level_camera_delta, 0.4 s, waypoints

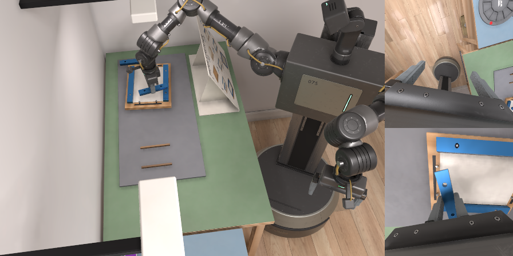R -215 1295 1197, 0 100 1, -33 0 94, 25. L 385 1005 491, 0 100 0, -92 0 39, 110. Base. Camera 2166, -2 80 60, 100 2 0

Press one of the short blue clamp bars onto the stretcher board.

R478512466500531500475 L500500500
